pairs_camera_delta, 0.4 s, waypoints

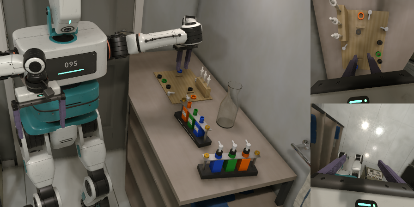R -378 84 1242, -10 80 59, -87 22 -45, 128. L 143 -194 1992, -10 81 58, -87 21 -45, 39. Base. Camera 1088, 10 -81 -58

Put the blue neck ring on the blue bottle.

R: position x=+0 y=+0 z=+0 rotation rx=-0.1 ry=+0.0 rz=+0.0 | L: position x=+1 y=-37 z=+83 rotation rx=+0.8 ry=-3.6 rz=-2.9 | base forward=+0 left=+0 turn_left=+0.0
